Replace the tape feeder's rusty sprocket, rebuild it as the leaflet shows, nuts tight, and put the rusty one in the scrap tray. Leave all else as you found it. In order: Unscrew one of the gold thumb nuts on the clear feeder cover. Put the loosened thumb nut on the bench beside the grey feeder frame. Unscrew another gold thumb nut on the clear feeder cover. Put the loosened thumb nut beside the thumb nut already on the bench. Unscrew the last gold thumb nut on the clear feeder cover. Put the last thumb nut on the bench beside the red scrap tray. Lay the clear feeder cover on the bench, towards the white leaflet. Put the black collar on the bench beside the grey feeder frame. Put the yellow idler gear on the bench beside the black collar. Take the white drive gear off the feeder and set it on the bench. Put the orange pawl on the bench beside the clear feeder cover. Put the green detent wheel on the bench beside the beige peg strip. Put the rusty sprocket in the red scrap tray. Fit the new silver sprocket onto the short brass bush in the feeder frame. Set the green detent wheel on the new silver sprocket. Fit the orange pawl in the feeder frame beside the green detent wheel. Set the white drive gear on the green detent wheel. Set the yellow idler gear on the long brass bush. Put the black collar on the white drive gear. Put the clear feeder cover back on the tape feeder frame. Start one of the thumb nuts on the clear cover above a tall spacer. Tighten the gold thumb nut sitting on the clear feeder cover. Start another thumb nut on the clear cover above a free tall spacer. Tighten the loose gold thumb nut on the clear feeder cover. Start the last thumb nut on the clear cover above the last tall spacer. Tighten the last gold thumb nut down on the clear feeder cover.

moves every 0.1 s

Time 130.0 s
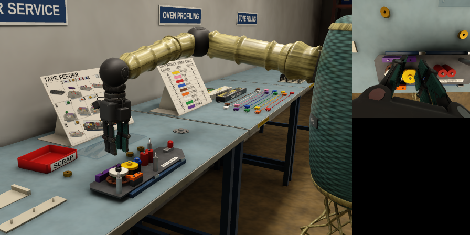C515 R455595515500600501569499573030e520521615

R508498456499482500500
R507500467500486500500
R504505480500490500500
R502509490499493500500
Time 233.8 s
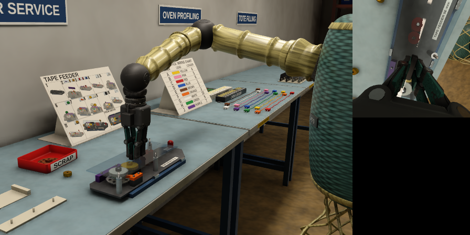C515 R469599519500600500587500452014e526513622

R500500499500500500518
hold
hold
hold
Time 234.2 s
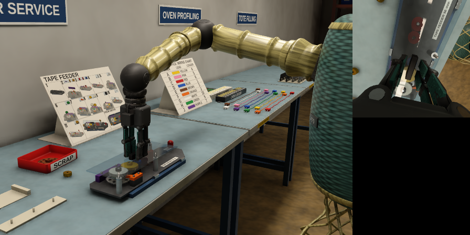C515 R469599519500600500587500452032e526513622

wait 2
R501499500
R501493500
R500487500
R497482499500497500500
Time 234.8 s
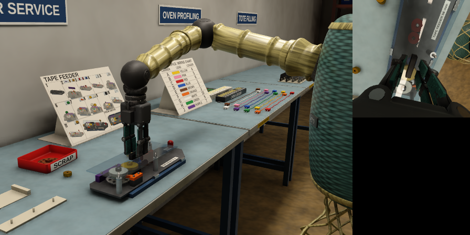C515 R469596519500600500587500452032e526512622

R494481499500495500500
R485487500500492500500
R475495501500488500500
R463501501500484500500
